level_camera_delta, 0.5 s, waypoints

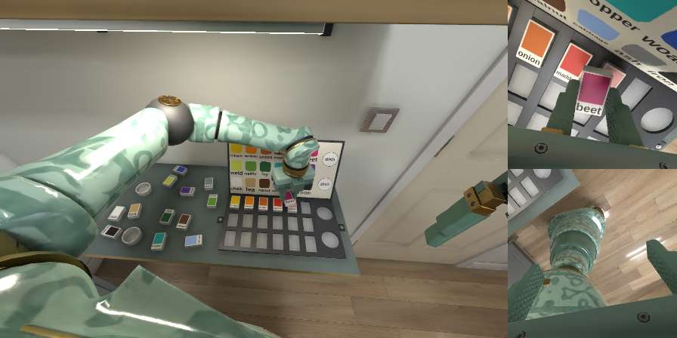R 274 219 77, 0 100 0, 91 0 -41, 110. L 109 496 359, 0 100 -1, 97 1 24, 29. Base. Head 24 46. Camera 565, 0 72 69, 100 0 0

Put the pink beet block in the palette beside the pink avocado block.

R500501500500500500500 L566520498501535499472 B500500500 E499500
